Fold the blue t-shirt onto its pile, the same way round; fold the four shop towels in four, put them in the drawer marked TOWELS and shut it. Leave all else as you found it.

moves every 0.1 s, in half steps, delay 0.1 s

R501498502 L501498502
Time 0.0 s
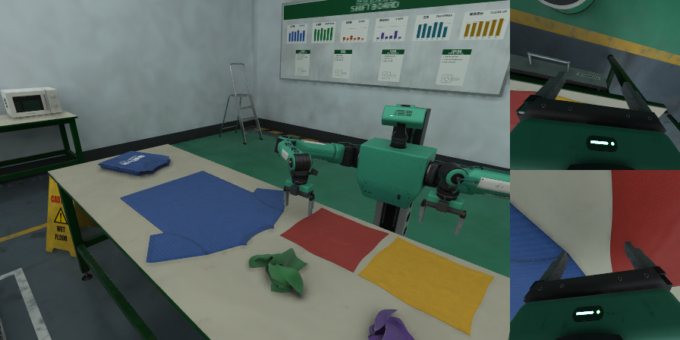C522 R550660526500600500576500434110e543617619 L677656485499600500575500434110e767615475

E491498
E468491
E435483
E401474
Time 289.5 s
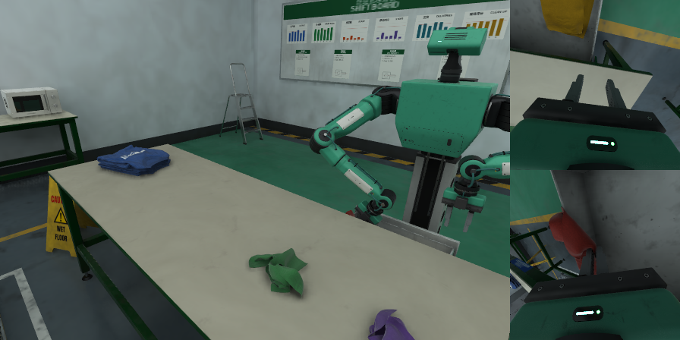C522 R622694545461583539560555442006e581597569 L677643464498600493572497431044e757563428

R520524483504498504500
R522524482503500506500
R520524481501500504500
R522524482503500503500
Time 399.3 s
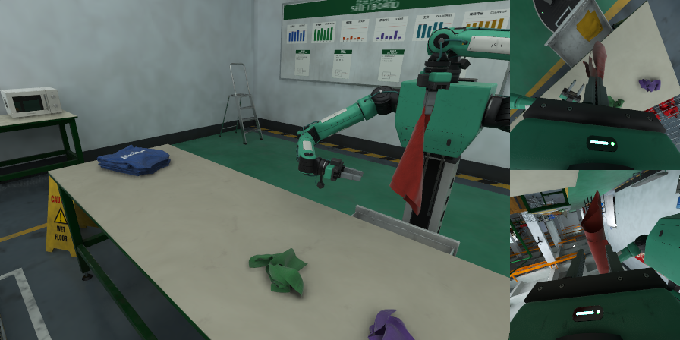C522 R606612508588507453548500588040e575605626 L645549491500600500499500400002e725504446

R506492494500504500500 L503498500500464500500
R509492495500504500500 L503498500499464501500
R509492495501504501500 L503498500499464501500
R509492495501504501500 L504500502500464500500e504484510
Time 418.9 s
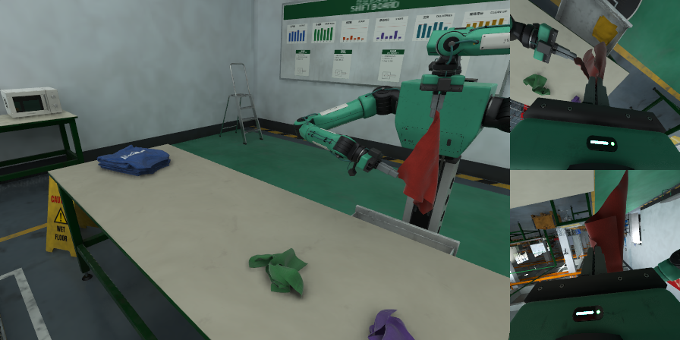C522 R630603491572529437566500575002e567589616 L651552487501600500591499458002e735495451

R494492517510500510500 L514506495500536500500e506516486
R494492517511500512500 L514508495501536501500e506516486
R493492518512500513500 L514508495501534501500
R494490520512500513500 L516508493500534500500
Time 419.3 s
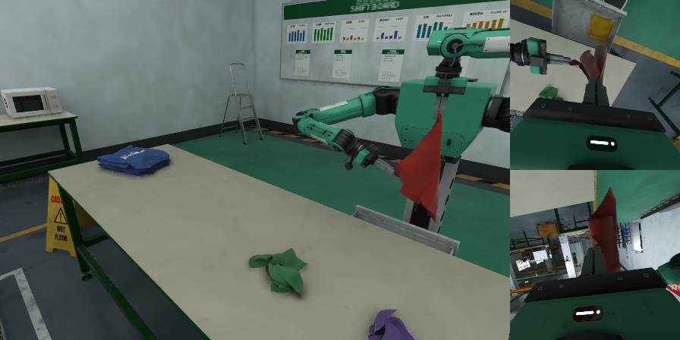C522 R628601495569541440566500575002e565581617 L653554486500600500575500434002e737498447

R495490518512500513500 L517510495500534500500
R495490518511500514500 L517512495500536500500
R497488520511500514500 L517514495500536500500
R498486521512502513500 L519514493501536499500e507520487
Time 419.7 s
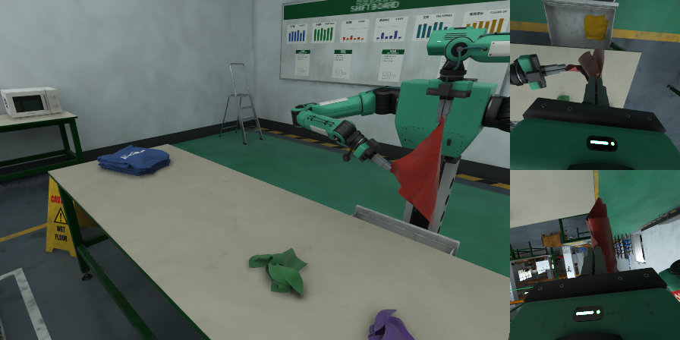C522 R627600498564551443566500575002e563574618 L656556484500600500558500418002e739503444

R498488521512502513500 L519514493500536500500
R498488521510500513500e496464498 L518516496500534500500
R498488521510500513500 L518516496500534500500
R500486523512502513500 L517516495500536500500
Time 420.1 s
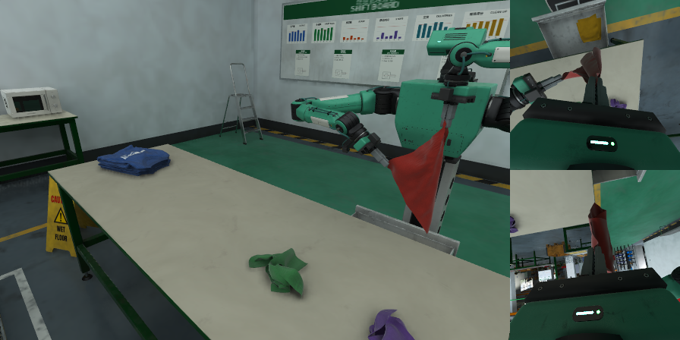C522 R626597503558563448567500574002e562566619 L660560483500600500532500405002e742507441

R501488524512502513500 L518518496500536500500
R502488523512500513500 L518518496500536500500
R502490523515500516500 L518520499500534500500e509520489
R501490521517502517500 L518520499500534500500e510518490
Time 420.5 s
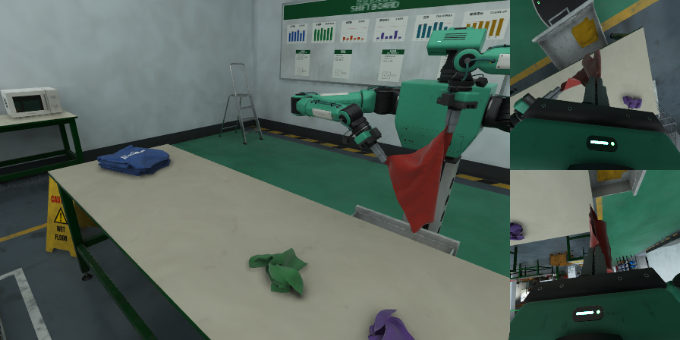C522 R626595507552571453568500574002e561560619 L663564482500600500509500400002e744512438

R502488526518502519500 L518522499500536500500e510522487
R504488527518500519500 L520524500500536500500e510524487
R504488527518500522500 L521524502500536500500e510524487
R505490528519500520500 L523526503500534500500e509526489
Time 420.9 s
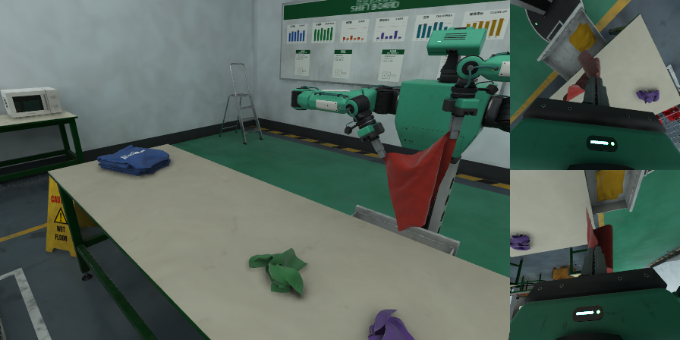C522 R626593513539585464569500573002e561552615 L667570482500600500479500402002e747516436

R506490530519500520500 L521530505500534500500e510526487
R508490528518500519500 L521532505500536500500e509526489
R509492530518500519500 L520534506501536499500e510526487
R508496531519500520500 L520538506500534500500
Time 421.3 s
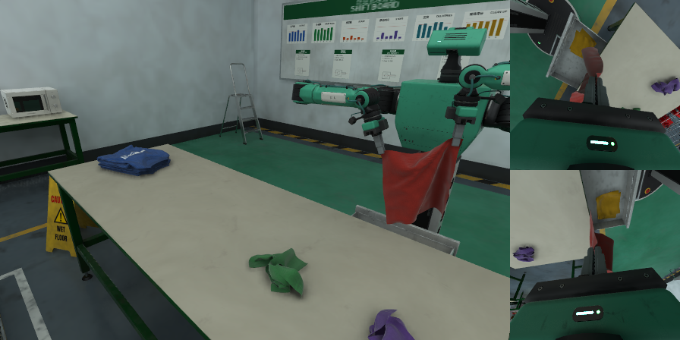C522 R627592519526594476569500572002e562545610 L671577483500600500455500411002e749521434

R508502531521500522500 L518548507500532500500
R509508530522500523500 L517554506500528500500
R509514530524500525500 L514558506501524501500
R508514528521500522500 L514558506501520501500
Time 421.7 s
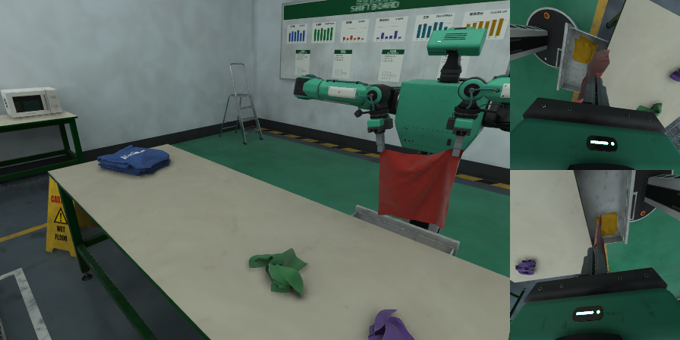C522 R628593525511599489569500572002e564538602 L674587484501600500439500421002e750529431

R508512523515500516500 L511548506500514500500e497522494
R505508517511500512500 L508536506500510500500
R503504511 L503516506500506500500
R503502506503500503500
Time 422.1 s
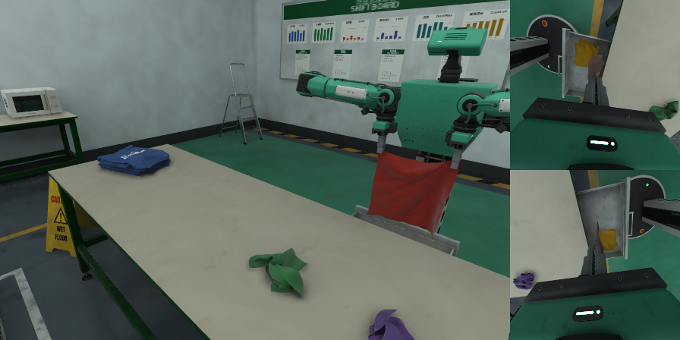C522 R629596529500600499569500572002e565536596 L676597484500600500431500428002e750532430

hold
L501498501
R501498501
hold
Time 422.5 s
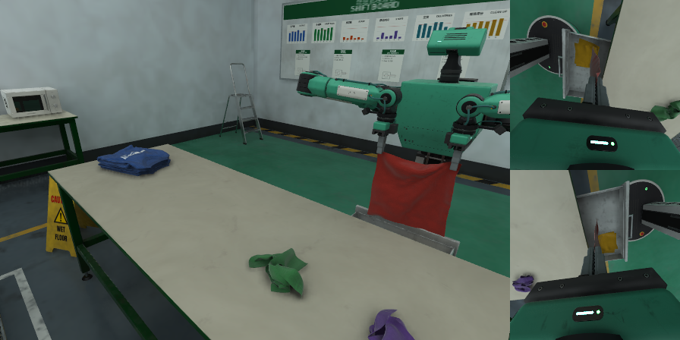C522 R629596529500600500569500572002e565536596 L676597484500600500431500428002e749532430

L500500503
R500500503
L500498503
hold
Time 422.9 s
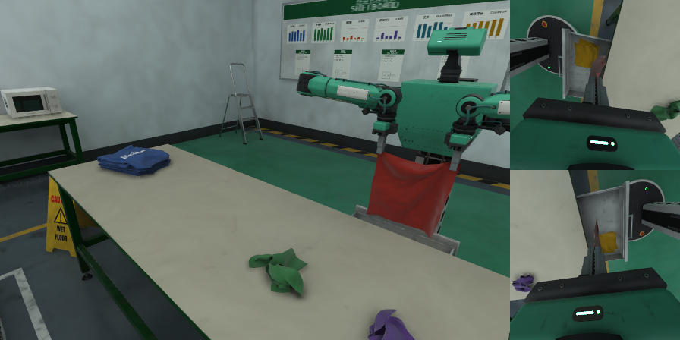C522 R629596529500600500569500572002e565536596 L676597485500600500431500428002e749532430

hold
hold
hold
hold
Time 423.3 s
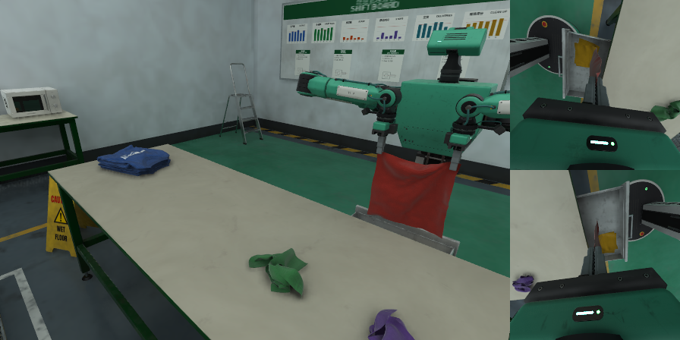C522 R629596529500600500569500572002e565536596 L675597485500600500431500428002e749532430

hold
hold
hold
hold
